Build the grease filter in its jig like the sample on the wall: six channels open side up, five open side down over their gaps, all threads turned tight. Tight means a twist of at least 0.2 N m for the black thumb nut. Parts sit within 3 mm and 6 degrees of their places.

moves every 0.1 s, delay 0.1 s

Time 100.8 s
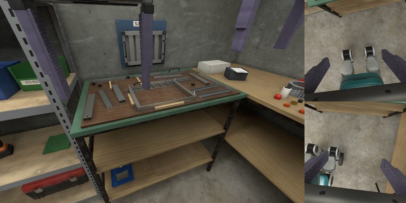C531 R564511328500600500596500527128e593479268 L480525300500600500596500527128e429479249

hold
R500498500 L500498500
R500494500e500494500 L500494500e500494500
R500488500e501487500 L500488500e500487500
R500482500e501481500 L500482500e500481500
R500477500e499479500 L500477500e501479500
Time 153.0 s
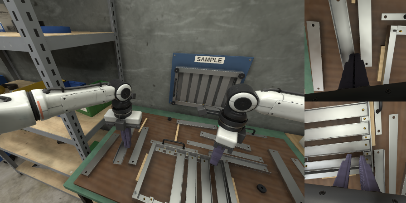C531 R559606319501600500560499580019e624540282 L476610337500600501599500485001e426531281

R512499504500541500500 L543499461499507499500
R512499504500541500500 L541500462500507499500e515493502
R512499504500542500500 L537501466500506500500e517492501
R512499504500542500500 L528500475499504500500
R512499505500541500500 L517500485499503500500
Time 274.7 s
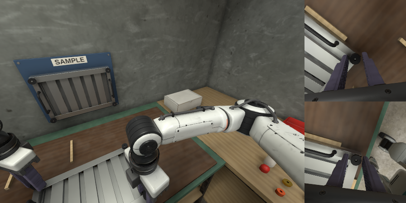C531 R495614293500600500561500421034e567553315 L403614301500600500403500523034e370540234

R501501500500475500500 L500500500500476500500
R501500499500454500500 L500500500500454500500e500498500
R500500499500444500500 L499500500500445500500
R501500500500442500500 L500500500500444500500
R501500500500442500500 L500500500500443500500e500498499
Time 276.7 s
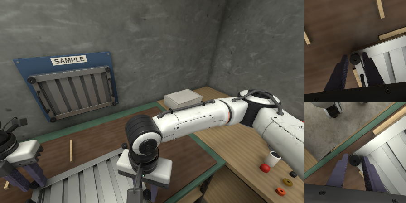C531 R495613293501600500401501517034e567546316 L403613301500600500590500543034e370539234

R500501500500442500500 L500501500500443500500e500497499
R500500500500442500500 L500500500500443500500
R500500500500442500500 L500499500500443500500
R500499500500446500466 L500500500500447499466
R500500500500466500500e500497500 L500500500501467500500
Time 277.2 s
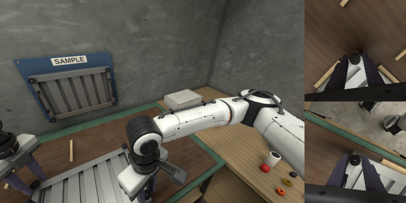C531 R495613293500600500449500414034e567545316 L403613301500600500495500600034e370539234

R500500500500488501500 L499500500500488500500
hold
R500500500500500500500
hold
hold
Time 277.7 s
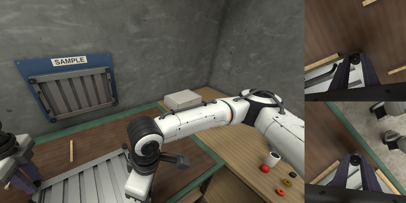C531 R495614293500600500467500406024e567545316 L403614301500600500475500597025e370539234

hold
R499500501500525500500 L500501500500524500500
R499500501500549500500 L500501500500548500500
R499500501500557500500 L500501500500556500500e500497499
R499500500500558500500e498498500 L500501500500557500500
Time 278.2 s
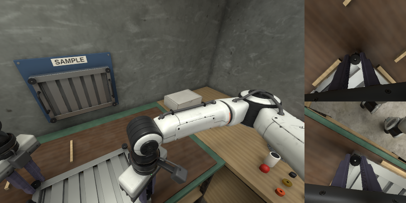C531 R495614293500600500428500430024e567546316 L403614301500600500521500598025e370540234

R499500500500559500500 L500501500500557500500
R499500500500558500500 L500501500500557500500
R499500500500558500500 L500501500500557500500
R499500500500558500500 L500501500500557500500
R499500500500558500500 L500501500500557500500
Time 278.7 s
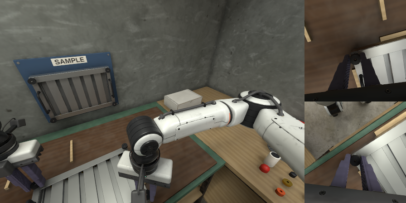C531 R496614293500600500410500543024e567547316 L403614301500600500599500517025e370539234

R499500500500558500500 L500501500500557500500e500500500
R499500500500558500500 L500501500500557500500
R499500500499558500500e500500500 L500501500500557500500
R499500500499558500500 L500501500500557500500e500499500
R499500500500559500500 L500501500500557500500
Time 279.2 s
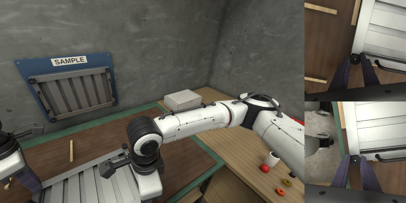C531 R496614293500600500497500600024e567548316 L403614301500600500562500421025e370540234

R499500500500559500500 L500501500500557500500
R499500501500558500500 L500501500500557500500e500499499
R499500501500558500500 L500501500500557500500
R499500501500558500500 L500501500500557500500
R499500501500558500500 L500501500500557500500
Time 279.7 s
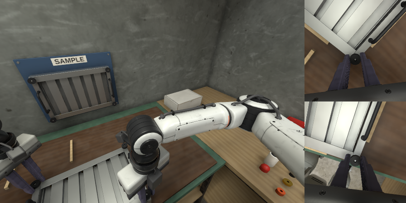C531 R496613293500600499588500548024e567550316 L403613301500600500460500408025e370539234

R499500501500558500500e501501500 L500501500500557500500e499498500
R499500501500558500500 L500501500500557500500
R499500501500558500500 L500501500500557500500
R499500501500558500500 L500501500500557500500
R499500501500554500510 L500501501500553500510e500500500
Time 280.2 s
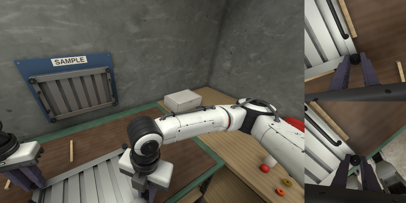C531 R495614293500600499588500453024e567552315 L403614301500600500402500482025e370540234

R499500501500534500500 L500500501500533500509
R499500501500512500500 L500500501500512500500
hold
R500500500500496500500 L500500500500496500500
R501500500500476500500 L500500499500476500500
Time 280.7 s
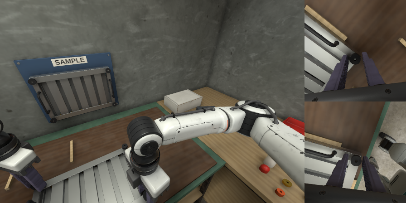C531 R495614294499600500562500422034e567553315 L403614301500600500402500522034e370540234

R501500500500454500500 L500500500500454500500
R500500500500443500500e500494501 L500500500500444500500e500498499
R500500500500442500500 L500500500500443500500
R500500499500442500500 L500500500500443500500
R500500499500442500500 L500500500500443500500e500499500
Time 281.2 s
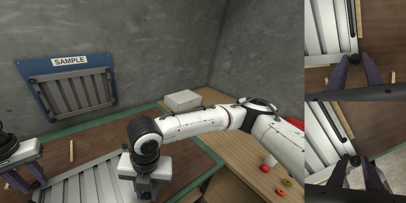C531 R495614294500600499600500500034e567551315 L403614301500600500422500438034e370540234

R500500500500442500500 L499500500500443500500
R500500500500442500500 L500500500500443500500
R500501500500442500500 L500500500500443500500e500498499
R500500500500442500500e500494501 L500500500500443500500
R500500500500442500500 L500499500500443500500
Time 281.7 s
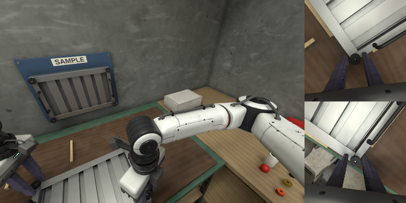C531 R495614293500600499535501594034e567549316 L403614301500600500529500404034e370539234

R500499500500442500500 L500500500500443500500
R500501500500442500500 L500501500500443500500
R500500500500442501500 L500500500500443500500
R500500500500442501500 L500500500500443500500e500499500
R500500500500442500500 L500500500500443499500
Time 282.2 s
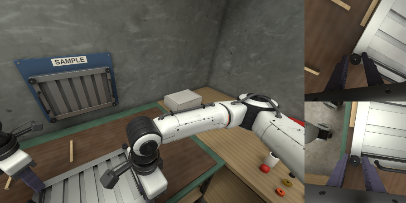C531 R495614293500600499433500574034e567548316 L403614301500600500598500480034e370540234

R500500500501442500500 L500500500500443499500
R500500500501442500500e499495500 L500500500500443500500e501498500
R500500501500442500500 L500500500500443500500
R500500500500442500500 L501499500500443500500
R500500500500442500500 L500500500499443500500
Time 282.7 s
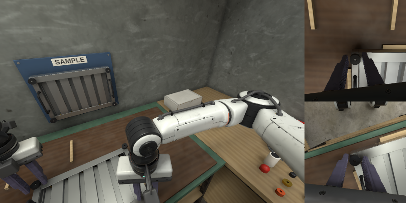C531 R495614294500600500401500484034e567546316 L403614301500600501571500570034e370539234

R500500500500442500500 L500500500500443500500e501498502
R500500500500442500500 L500500500500443500500
R500500500500446500466e501496500 L500500500501447499466
R500500500500466500500 L500501500500467500500
R500500500500488500500 L500501500500488500500
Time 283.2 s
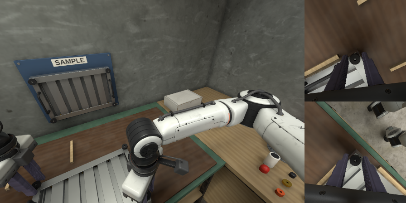C531 R495615294500600501466501406034e567546316 L403615301500600500476500597031e370540234

hold
L500500500
hold
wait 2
R500500500500524500500 L500500500500524500500
R500500500500549500500 L500500500500548500500
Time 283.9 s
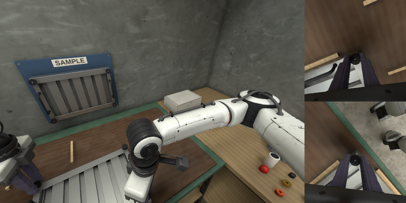C531 R495615293500600501467501406025e567546316 L403615301500600500474500597024e370540234

R500500500500557500500 L500500500500557500500
R500500500500558500500 L500500500500557500500e500499500
R500500500500558500500 L500500500500557500500
R500500500500558500500 L500500500500557500500
R499500500500558500500e500502500 L500500500500557500500e501499499
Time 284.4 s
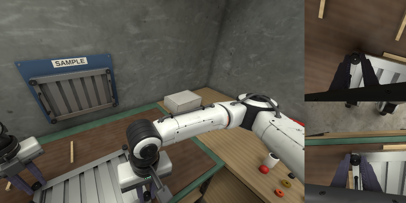C531 R495616294501600500401501489025e567549316 L403616301500600500575500566023e370541234

R499500500500558500500 L500500501500557500500
R499500500500558500500 L500500501500557500500
R499500500500558500500 L500500501501558500500e500499499
R498500500500558500500 L500500501501558500500
R498500500500558500500e499502500 L500500500500557500500
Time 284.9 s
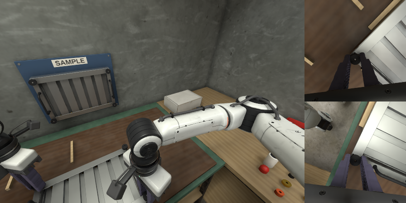C531 R496615294501600500445501584025e567551316 L403615301500600500593500464023e370540234

R498500500500558500500 L500500500500557500500
R498500500500558501500 L500500500500557500500
R498500501500558501500 L500500500500557500500e501498501
R498500501500558500500e501502500 L500500500500557500500
R498500501500559500500 L500500500500557500500
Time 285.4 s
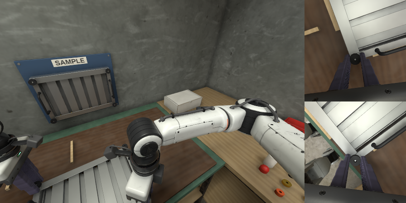C531 R496615293500600499539501592025e567552315 L403615301500600500523500403023e370540234

R498500501501559500500 L500500500500557500500
R498500501501558500500 L500500500500557500500
R498500502501558501500 L500500500500558500500
R499500502501558501500 L500500500500558500500e500498499
R499500502500558500500e501501500 L500500500500557500500
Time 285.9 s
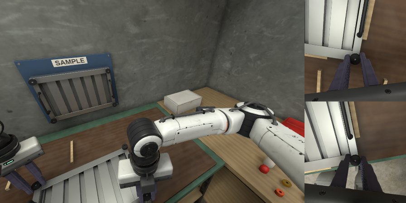C531 R496615293500600499600500495025e567555315 L403615301500600500418500443023e370541234

R499500502500558500500 L500500500500557500500
R499500502501554500510 L500500500500553500511
R499500502501534500509 L500500500500533500500
L500500500500512500500
R500500501500502500500
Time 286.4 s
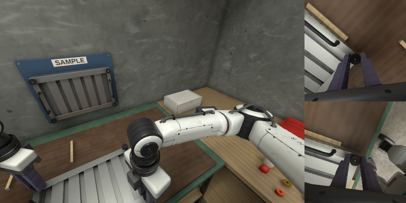C531 R495615293500600500564500423025e567556315 L403615301500600500402500521035e370541234

hold
hold
R500500500501496500500 L500500500500496500500
R500500500501475500500 L500500500500476500500e500497500
R500500500500453500500 L500500500500454500500
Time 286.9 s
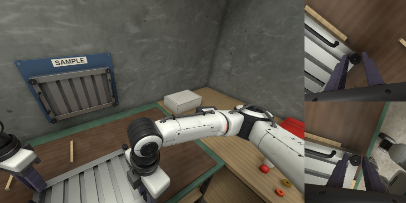C531 R495615293500600500564500423034e567556315 L403615301500600500402500521034e370541234

R500500500500444500500 L500500500500445500500
R500500500500442500500 L500500500500443500500e500500500
R500500500500442500500 L500500500500443500500
R500500500500442500500 L500500500500443500500
R500500500500442500500 L500500500500443500500e500497499
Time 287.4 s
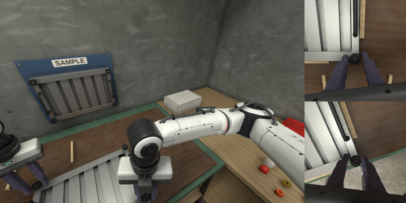C531 R495616293500600500597500523034e567554315 L403615301500600500436500423034e370541234

R500500500500442500500 L500500500500443500500
R500500500500442500500 L500500500500443500500
R500500500500442500500e500492501 L500500500500443500500
R500500500500442500500 L500500500500443500500
R500499500500442500500 L500500500500443500500
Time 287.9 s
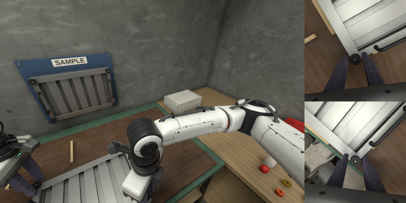C531 R495615293500600499534501594034e567552315 L403615301500600500528500404034e370540234

R500500500500442500500 L500500500500443500500e500499500
R500500500500442500500 L500500500500443500500
R500500500501442500500 L500500500500443500500
R500500500500442500500 L500501500500443500500e500498499
R500500500500442500500 L500500500500443500500
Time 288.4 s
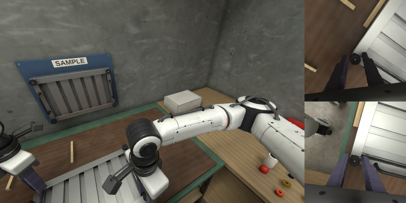C531 R495616293500600500432500573034e567550316 L403616301500600500598500479034e370541234

R500500500500442501500 L500499500500443499500
R500500500500441501500e501494500 L500499500500443499500
R500500501500442500500 L500500500500443500500
R500500500500442500500 L500501500500443500500e501498502
R500500500500442500500 L500501500500443500500
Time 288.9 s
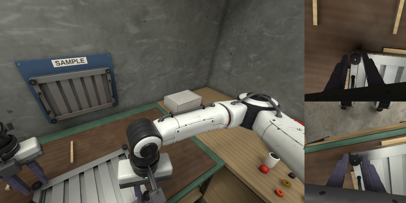C531 R495615294500600500404500472034e567548316 L403615301500600500564500577034e370541234

R500500500500442500500 L500500500500443500500
R500500500500446501466 L500500500500447500466
R500500500500466501500 L500500500500467500500
R500500501500488500500 L500500500500488500500
hold
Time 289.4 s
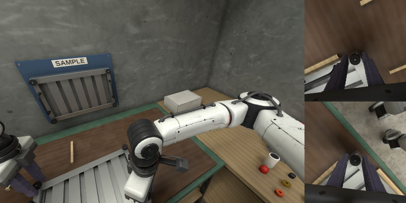C531 R495616293499600500468500405034e567547316 L403616301500600500476500597034e370541234

R500500500
hold
hold
hold
hold
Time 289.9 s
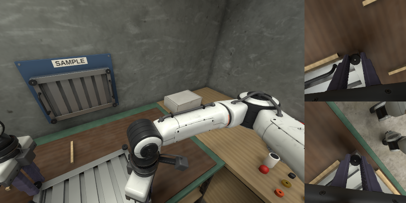C531 R495616293500600500468500405024e567547316 L403616301500600500475500597025e370541234

hold
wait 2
R500500500500524500500 L500499500500524500500e500497499
R500500500500549500500 L500500500500548500500
R500500500500558500500e499499500 L500500500500556500500
R500500500500558500500 L500500500500557500500e500497499
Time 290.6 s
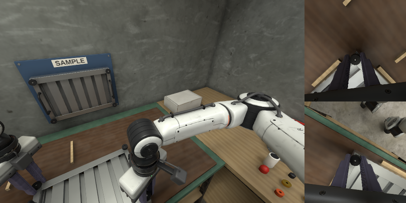C531 R495616294500600500428500430024e567548316 L403616301500600500521500598025e370541234

R500500500500558500500 L500500500500557500500
R500500499500558500500 L500500500500557500500
R500500499500558500500 L500500500500557500500
R499500499500558500500 L500500500500557500500e500500500
R499500499500558500500 L500500500500557500500
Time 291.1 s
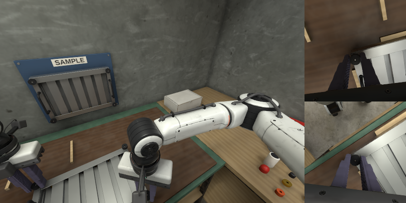C531 R496615294500600500409500542023e567549316 L403615301500600500598500517025e370541234

R499500499499558500500 L500499500500557500500
R498500499499558500500 L500500500500557500500e501498501
R498500499499558500500 L500500500500557500500
R498500500500559500500e498501500 L500500500500557500500
R498500500500559500500 L500500500500557500500
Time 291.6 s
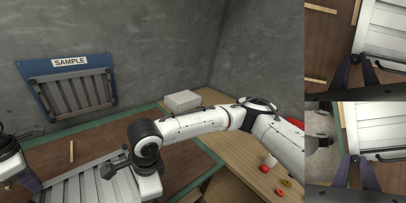C531 R496615293500600500497500600023e567551315 L403615301500600500562500421025e370540234

R498500500500558500500 L500500500500557500500
R498500500500558500500 L500500500500558500500
R498500501500558501500 L500500500500558500500e501497501
R498500501500558501500 L500500500500557500500
R498500501500559501500e499502499 L500500500500557500500
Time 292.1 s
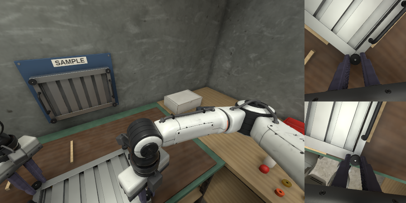C531 R496615293500600500582500557023e567553315 L403615301500600500469500405025e370540234

R498500502500559500500 L500500500500557500500
R498500502500558500500 L500500500500557500500
R499500502500558500500 L500500500500557500500
R499500501501558500500 L500500500500557500500e500499499
R499500501501555500511 L500500500500553500510
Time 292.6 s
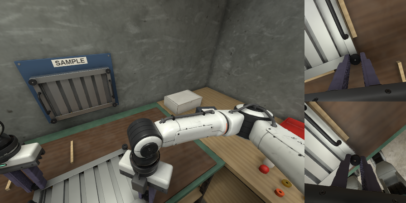C531 R495616293500600500582500443023e567557315 L403616301500600500400500493025e370541234

R500500501500534500500 L500499500500533500509
R500500501500512500500 L500499500500512500500
hold
R500500500500496500500 L500500500500496500500
R500500500500475500500 L500501500500475500500
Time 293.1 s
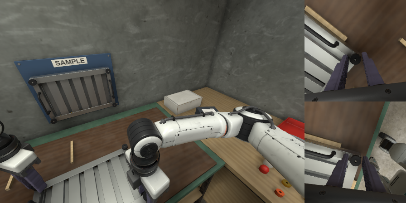C531 R495616294500600500563500422034e567558314 L403615301500600500402500521034e370541234

R500500500500453500500e501492502 L500501500500454500500e500498500
R500500499500444501500 L500500500500445500500
R500500500500442500500 L500499500500443500500
R500499500500442500500 L500500500500443500500
R500500500500442500500 L499500500500443500500e500499500
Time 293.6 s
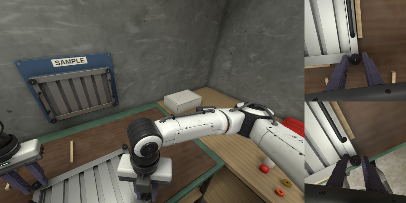C531 R495615294500600499599500511034e567554315 L403615301500600500429500430034e370541234

R500500500500442500500 L500500500500443500500
R500500500500442500500 L500500500500443500500
R500500500500442500500 L500501500500443500500e501497501
R500500500500442500500e499494501 L500500500500443500500
R500500500500442500500 L501499500500443500500
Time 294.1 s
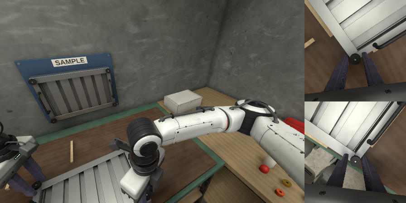C531 R495615293500600499535501594034e567552315 L403615301500600500528500404034e370539234

R500500500500442500500 L500500500500443500500
R500500500500442500500 L500501500499443500500
R500500500500442501500e502492501 L500500500499443500500
R500500500500442501500 L500499500500443500500
R500500500501442500500 L500499500501443500500e499499498
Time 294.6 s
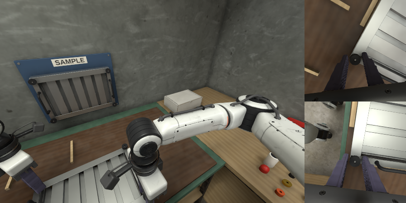C531 R495615293500600499433500574034e567548316 L403615301500600500598500480034e370540234

R500500500501442500500 L500500500500443500500
R500500500500442500500 L500501500500443499500e501497501
R501500500500442500500 L500501500500443500500
R500499500500442500500 L500499500500443500500
R499499500500442500500 L500500499500443500500
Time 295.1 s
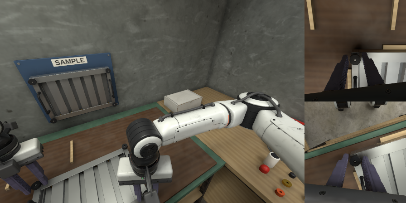C531 R495615293500600500404500473034e567547316 L403615301500600500564500577034e370540234

R500501500500442500500 L499500500500443500500e500500500
R500501500500442500500 L500500500500443500500
R500500500500446500466 L501500500500447500466
R500500500500467500500 L500500500500467500500e500499500
R500500500500488500500 L500500500500488500500
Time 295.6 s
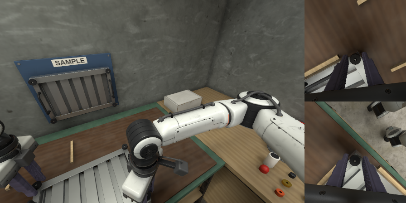C531 R495616293500600501465501406025e567547316 L403616301500600500477500597034e370541234

R500500500
hold
hold
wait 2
R500500500500525500500 L500501500500524499500
R500500500500549500500 L500501500500548499500
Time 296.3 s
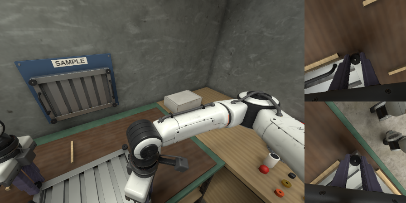C531 R495616294500600501453501412024e567547316 L403616301500600500489500599024e370541234

R500500500500557501500e501501500 L500501500500556500500e499498499
R500500500500558501500 L500500500500556500500
R500500500500558500500 L500500500500556500500
R500500499499558500500 L500500500501557500500
R499500499499558500500 L500501500501557500500e500499499
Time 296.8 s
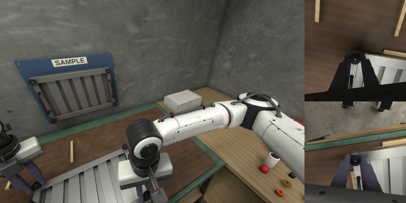C531 R496615294500600500400500501024e567548316 L403615301500600500582500558023e370541234

R499500499500558500500 L500501501500557500500
R499500499500558500500e499501500 L500500501500557500500
R499500499500558500500 L500500501500556500500
R499500499500558500500 L500500501500556500500
R499500500500558501500 L500500500500557500500e500498499
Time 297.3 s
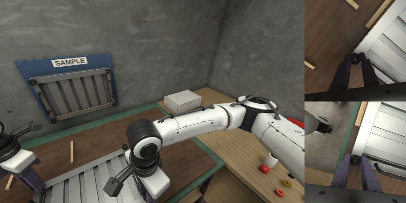C531 R496616294501600500446500584024e567550316 L403616301500600500594500466023e370541234

R498500500500558501500 L500501500500557500500
R498500500500558500500e499502500 L500501500500557500500
R498500500500557500500 L501500500500557500500
R498500500500557501500 L501500500500557500500
R498500500500558501500 L501500500500557500500e500498499
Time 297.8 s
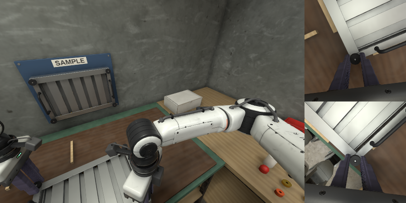C531 R496616293501600499559500581024e567553315 L403616301500600500504500400023e370541234

R498500501500556501500 L501500500500555500500
R498500501500546501500 L501500500500544499500
R499500501500534500500 L501500500500533499500
R499500501500529500500e499499500 L501500500500529500500
R499500501500528500500 L500500500500528500500
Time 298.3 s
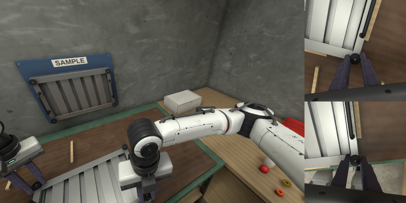C531 R496616293500600499599500514024e567554315 L403616301500600500432500427023e370541234

R499500501501528500500 L500500500500527500500
R499500501501528500500 L500500500500527500500
R499500501500528500500 L500500500500528500500e500497499
R499500500500526501500 L500500500500527500500
R499500500500516501500 L500500500500517500500
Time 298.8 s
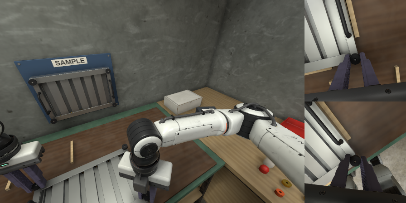C531 R495616293500600500593500464025e567556315 L403616301500600500405500468024e370541234

hold
R499500500500501500500
hold
hold
R499500500500504500500
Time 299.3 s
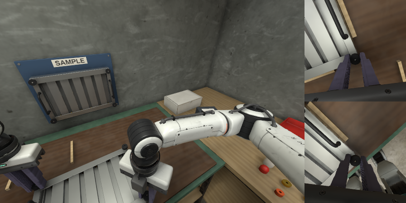C531 R495616293500600500591500459024e567556315 L403616301500600500404500473023e370541234

R499500500500509500500
R499500501500516500500
R499500501500523500500
R499500500500527501500
R499500500500526501500
